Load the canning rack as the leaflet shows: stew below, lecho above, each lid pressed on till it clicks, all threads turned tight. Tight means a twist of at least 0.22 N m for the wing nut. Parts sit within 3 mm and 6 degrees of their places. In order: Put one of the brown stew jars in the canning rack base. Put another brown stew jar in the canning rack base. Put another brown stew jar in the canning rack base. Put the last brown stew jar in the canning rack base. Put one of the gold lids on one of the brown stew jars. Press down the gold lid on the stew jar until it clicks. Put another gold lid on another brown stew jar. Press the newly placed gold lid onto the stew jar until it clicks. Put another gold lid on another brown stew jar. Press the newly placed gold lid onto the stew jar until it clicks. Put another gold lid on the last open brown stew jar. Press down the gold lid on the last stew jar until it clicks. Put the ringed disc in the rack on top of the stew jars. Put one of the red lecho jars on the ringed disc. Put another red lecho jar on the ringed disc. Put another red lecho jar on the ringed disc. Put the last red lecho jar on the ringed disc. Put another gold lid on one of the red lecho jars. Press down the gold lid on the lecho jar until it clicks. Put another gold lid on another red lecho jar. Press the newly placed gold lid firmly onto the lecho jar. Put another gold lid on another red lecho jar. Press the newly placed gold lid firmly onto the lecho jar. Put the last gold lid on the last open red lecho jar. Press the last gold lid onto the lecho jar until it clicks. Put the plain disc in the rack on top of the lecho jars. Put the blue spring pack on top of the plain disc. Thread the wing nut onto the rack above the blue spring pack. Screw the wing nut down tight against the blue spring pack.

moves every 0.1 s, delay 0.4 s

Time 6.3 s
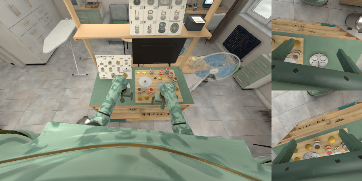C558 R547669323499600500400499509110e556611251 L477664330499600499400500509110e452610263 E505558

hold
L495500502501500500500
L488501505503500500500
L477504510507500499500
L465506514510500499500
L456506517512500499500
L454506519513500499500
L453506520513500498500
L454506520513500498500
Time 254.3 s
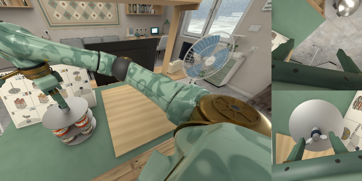C539 R423570316500600500417500556061e489541334 L385549220467591526439500421110e393544150 E448539

R501499500500500500500
R501499500
hold
hold
R500500500500502500500
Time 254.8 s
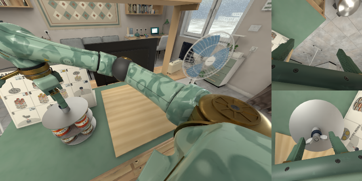C539 R423570316500600500418500557061e489541334 L385549220467591526439500421110e393544150 E448539

R500500500500514500500
R501500500500529500500
R501500500500543500500
R501500500500553500500
R501500500500557500500
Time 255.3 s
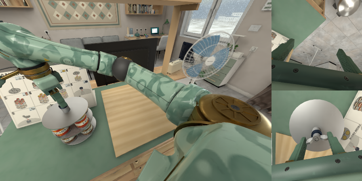C539 R423570316500600500423500563053e489540334 L385549220467591526439500421110e393544150 E448539

R501500500500558500500
R501500499500559500500
R501500499500558500500
R501500499500558500500
R501500499500557500500
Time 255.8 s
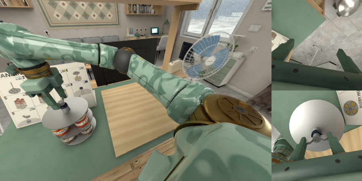C539 R423570316500600500506500600053e492531335 L385549220467591526439500421110e393544150 E448539

R501500499500558500500
R501500499499558500500
R501500498499558500500
R500500498500558500500
R500500498500558500500
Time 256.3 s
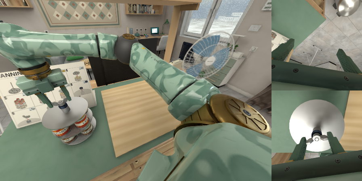C539 R423570316500600500595500532053e493521334 L385549220467591526439500421110e393544150 E448539

R500500498500558500500e501481491
R500500499500558500500
R500500499500558500500
R500500499500558500500e499494496
R500500499500558500500e500500500
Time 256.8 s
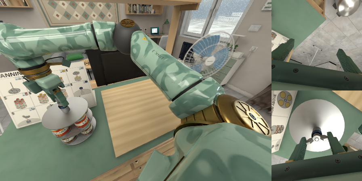C539 R423570316500600500580500439053e494512331 L385549220467591526439500421110e393544150 E448539

R500500499500557501500e501500501
R500500499500557501500e499501501
R500500499500558500500e499501500
R500500499500558500500e498500499
R500500500500558500500e500500500
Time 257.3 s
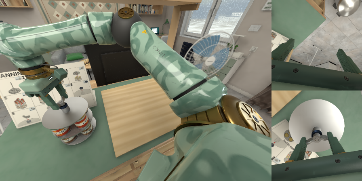C539 R423570316500600500485500401053e494508329 L385549220467591526439500421110e393544150 E448539

R500500500500558500500e500500500
R500500500500559500500e499501500
R500500500500557500500
R500500500500550500500
R500500500501542500500
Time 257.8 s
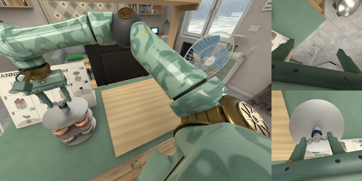C539 R423570316500600500406500467053e494508329 L385549220467591526439500421110e393544150 E448539

R501500500501532500500
R501500500500521500510
R501500500500511500508
hold
hold
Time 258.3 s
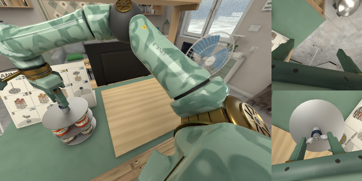C539 R423570316500600500413500550053e494503325 L385549220467591526439500421110e393544150 E448539

R500499499500497500500
R500499499500485500500
R500500500500470500500
R501500500500455500500
R501500500500445500500
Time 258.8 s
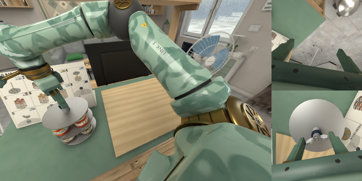C539 R423570316500600500418500557061e494502325 L385549220467591526439500421110e393544150 E448539

R500500500500441500500
R500500500500441500500
R501499500500441500500
R501499500500441500500
R500500500500441500500
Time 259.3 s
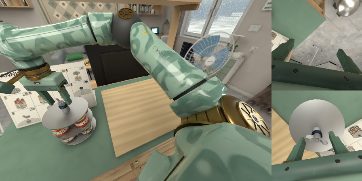C539 R423570316500600500403500477061e494510330 L385549220467591526439500421110e393544150 E448539

R500500500500440500500
R500500499500440500500
R501500500501441500500
R501500500501441500500
R500500500500441500500
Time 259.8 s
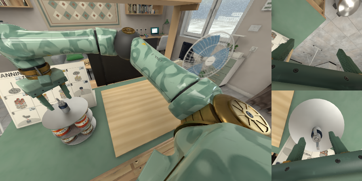C539 R423570316500600500488500401061e494521334 L385549220467591526439500421110e393544150 E448539

R500500499500440499500
R501500499501441499500
R501499499500441500500e494522498
R500499500500441500500
R500500500500441500500e497512498
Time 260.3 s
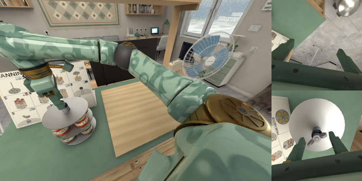C539 R423570316500600500577500436061e492531335 L385549220467591526439500421110e393544150 E448539

R500500499500442500500e500502500
R501500499500441500500e499500500
R501500500501440500500e500500500
R501500500500440500500e500500500
R501499500500441500500e500500500
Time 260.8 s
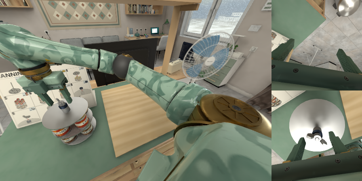C539 R423570316500600500592500540061e490538334 L385549220467591526438500421110e393544150 E448539

R500499500500440500500e500501500
R500499499500441500500e500500500
R501500499500440500500e499502500
R501499500500442500500e500502500
R501500500500451500500
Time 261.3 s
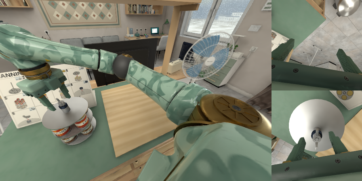C539 R423570316500600500505500600061e489539334 L385549220467591526439500421110e393544150 E448539

R500499500500462500500
R500500500500478500500
hold
hold
hold
